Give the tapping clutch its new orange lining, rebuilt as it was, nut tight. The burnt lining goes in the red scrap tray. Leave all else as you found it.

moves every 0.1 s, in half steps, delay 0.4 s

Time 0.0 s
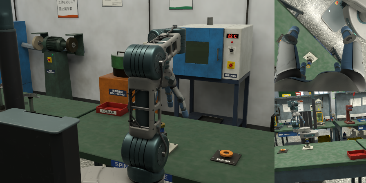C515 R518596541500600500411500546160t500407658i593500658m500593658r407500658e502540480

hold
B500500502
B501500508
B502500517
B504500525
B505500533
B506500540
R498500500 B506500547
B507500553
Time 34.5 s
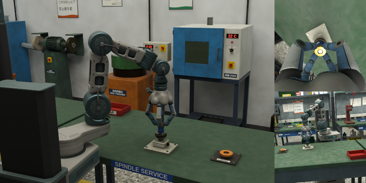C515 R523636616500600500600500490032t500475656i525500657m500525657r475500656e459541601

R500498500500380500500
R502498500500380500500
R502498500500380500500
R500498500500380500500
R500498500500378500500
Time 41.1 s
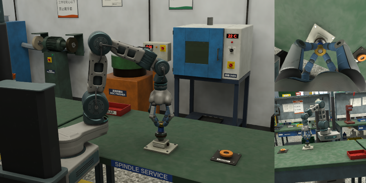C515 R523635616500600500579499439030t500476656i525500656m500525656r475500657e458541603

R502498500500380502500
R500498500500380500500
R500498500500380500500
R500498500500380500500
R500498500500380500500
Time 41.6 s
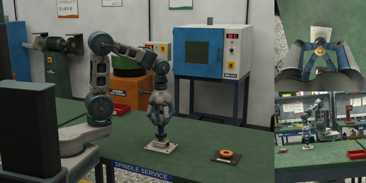C515 R523635616500600500590500544030t500476656i525500656m500525656r476500657e460540597

R500498500500378500500
R500498500500378500500
R500496500500380500500
R500494500500380500500
R500494500500380500500
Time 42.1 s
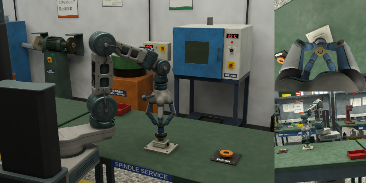C515 R523635616500600500501500600030t500476656i525500656m500525656r475500657e462540591

R500496500500388500500
R500498500500428500500
hold
R500498500
Rt500524487i462500474m500461473r539500473
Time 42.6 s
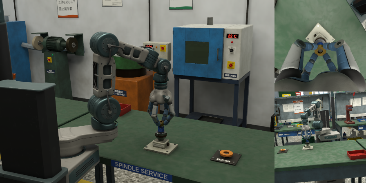C515 R523634616500600500411500546030t500476655i525500656m500525656r475500657e465540585

Rt500519491i469500481m500468480r532500480
R500500500500500500500t500518492i471500483m500470482r530500482
R500490500
R500472500
R504462514
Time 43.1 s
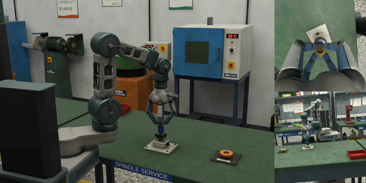C515 R523634616500600500401500516030t500476656i525500656m500525656r475500657e465540583

R515468540
R527488567
R534514584t500521489i467500479m500466478r535500478
R534534588t500524487i463500475m500462474r538500474
R534544588t500527485i460500471m500459470r542500470
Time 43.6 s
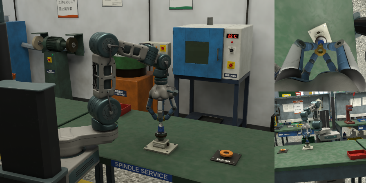C515 R524628618500600500401500516031t500475656i525500656m500525656r475500657e464540583

R531554580
R528568571t500526485
R521580553
R516590534
R509588519
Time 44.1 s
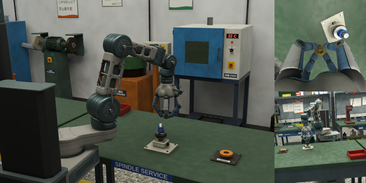C515 R533635640499600500401500516030t500475656i525500656m500525656r475500657e477543598

R503580508
R500562500
R500540498
R500520498
R498508498
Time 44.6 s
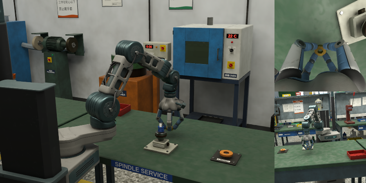C515 R537656650499600500401499516030t500476656i525500656m500525656r475500657e489552612

hold
hold
R500500500500502500500t500520490i468500480m500467479r533500479
R500500500500504500500t500507498i488500495m500488495r512500495
R500498500500504500500t500499500i501500500m500501500r499500500
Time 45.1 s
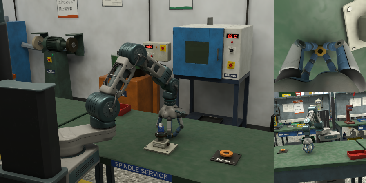C515 R537664650500600500401500516030t500476656i525500656m500525656r475500657e492555615

R500494500t500497500i503500500m500503500r497500500
R500478500500498500500t500495500i504500500m500504500r496500500
R500456500500496500500t500493500i506500500m500506500r493500500
R500426498t500495501
R499404494t500497501i504500501
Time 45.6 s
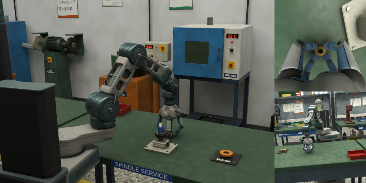C515 R537664650500600500402500518035t500474656i527500657m500527657r473500657e492555614

R494394485
R490394473
R482404452
R473420433
R464450415
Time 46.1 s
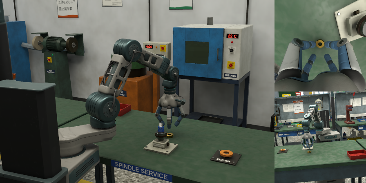C515 R537647649500600500401500516048t500466657i533500657m500533657r466500657e487550610

R460476403
R462496401
R465508408
R473520435
R484526466
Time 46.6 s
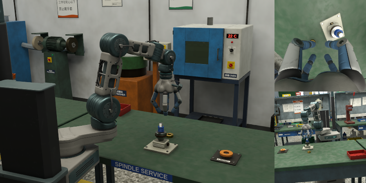C515 R530627633501600501401501516048t500466657i534500658m500534657r466500657e474542595

R494518489
hold
hold
R500500500
R500504500t500504500i495500500m500496500r504500500
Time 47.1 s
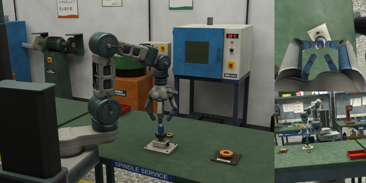C515 R523631616500600500401500516048t500466657i534500658m500534657r466500657e464540583

R500518500
R500532500t500505500i495500500r504500500
R500542500t500505500i495500500m500496500r504500500
R500542500t500505500i495500500r504500500
R500530500t500505500i495500500m500496500r504500500
R500518500t500505500i495500500m500496500r504500500
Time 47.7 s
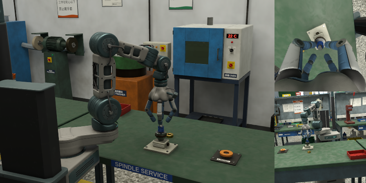C515 R523632616500600500401500516043t500469657i531500658m500531657r468500657e465540583

Rt500505500i495500500m500496500r504500500
Rt500505500i495500500m500496500r504500500
Rt500500501i497500500m500496500r504500500
Rt500499499i500500499m500501500r504500500
Rt500504498i495500498m500498499r503500499
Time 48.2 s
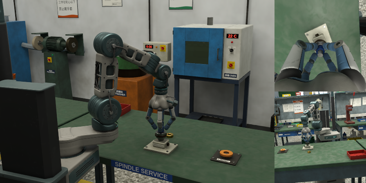C515 R523641616500600500401500516030t500477657i524500658m500526657r474500657e468540585

Rt500508496i489500495m500492496r508500496
Rt500509497i487500494m500489495r510500495
Rr510500495
R500498500i488500495m500490496
R500482500t500507497
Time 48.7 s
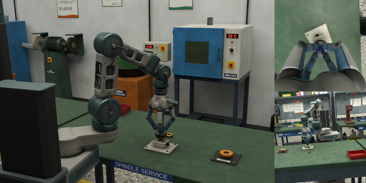C515 R523641616500600500401500516025t500479657i522500658m500524657r478500658e468540585

R500460500
R500442500
R502434502
R522444509t500508497i486500494m500489496r511500495
R548464519t500509496i485500493m500487495r513500494
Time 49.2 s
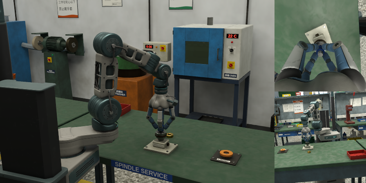C515 R523639616500600500401500516023t500480657i521500658m500523657r478500657e468540585

R571498527t500510496i483500492m500486494r514500494
R586526531t500510495r514500493
R590542532
R588550532
R578562530
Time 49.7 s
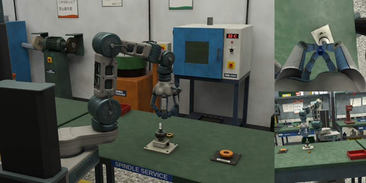C515 R530626618500600500401500516023t500480657i520500658m500522657r478500657e467540584

R567574526
R548586519
R532592513
R515586506
R506574501
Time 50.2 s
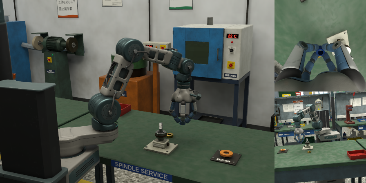C515 R552639626499600500401499516023t500481657i520500658m500522657r478500657e490548596

R500554500
R500532500
R500514500
Rt500507497i488501494m499490495r509501496
Ri488501494r509501496
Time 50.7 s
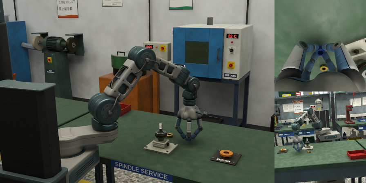C515 R558660629499600500401499516023t500481657i520500658m500522657r479500657e502558602

Ri488501494r509501496
Rt500505498i491501496m499492497r507501497
R500500500500502500500t500502499i497500499m500497499r502500499
R500500500500504500500t500499500i501500500m500501500r499500500
Rt500497500i503500500m500503500r497500500
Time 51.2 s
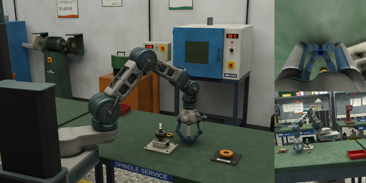C515 R558663629500600500401500516023t500481657i520500658m500523657r478500657e503559602

R500494500t500495500i505500500m500505500r495500500
R500478500500498500500t500482500i518500499m500517500r483500500
R498454500500496500500t500475500i525500499m500524500r476500500
R496426499m500518500r481500500
R493404497
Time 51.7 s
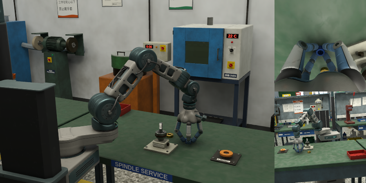C515 R558663629500600500402500518028t500478657i523500658m500525657r476500657e503559602

R485394494i504500500
R470394489
R446408480
R427426473500502502500
R409456466
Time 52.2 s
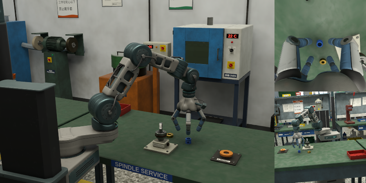C515 R557645628500600500401500516076t500452657i547500657m500547657r453500657e498554600

R399482464498502502500
R399502464498502502500
R410514468
R440526479
R472532490
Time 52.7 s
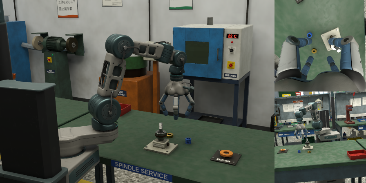C515 R539627622501600501402500517077t500452657i548500657m500548657r452500657e479543591

R491524497
hold
hold
hold
R500518500t500505500i495500500m500495500r505500500
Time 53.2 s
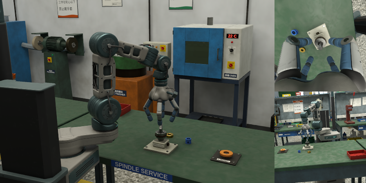C515 R523632616500600500402500518077t500452657i548500657m500548657r452500657e464540583

R500536500
R500546500t500505500m500495500r505500500
R500544502t500505500i496500500m500495500r505500500
R500540500t500505500i496500500m500495500r505500500
R500534500t500505500i496500500m500495500r505500500
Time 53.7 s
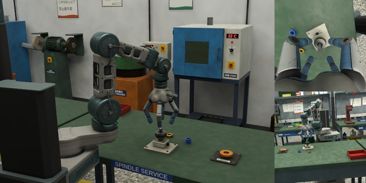C515 R523634616499600500402499518072t500455657i546500657m500546657r454500657e465540583

R500526500t500505500i496500500m500495500r505500500
R500516500t500505500i496500500m500496500r505500500
Rt500505500i496500500m500496500r505500500
R500502500t500505500i496500500m500496500r505500500
Rt500505500i496500500m500496500r505500500
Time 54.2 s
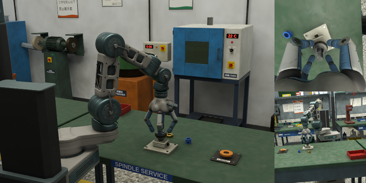C515 R523645616499600500402499518057t500462657i540500657m500538657r461500657e470541586

Rt500499500i496500500m500496500r505500500
Rt500499500i496500500m500501500r499500500
Ri496500501m500501500r499500500
Rt500504499i497500499m500495498r505500498
Rt500508497i492500496m500488496r513500495
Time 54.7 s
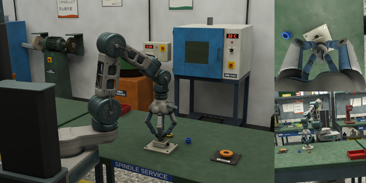C515 R523647616500600500402500518046t500468658i534500657m500533658r467500658e471541587

Rt500512496i485500494m500482494r519500493
Ri484500494m500483494r519500493
R500496500t500511496r518500493
R500478500
R500454500i485500494
R500434500
R501424504
